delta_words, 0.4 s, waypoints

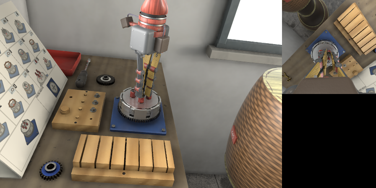R 41 322 517, 0 100 0, -63 0 -78, 14. Base. Camera 1256, 6 55 84, 99 -12 0

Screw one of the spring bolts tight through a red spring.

R right 0 tipaway 0 close 14 B500500500
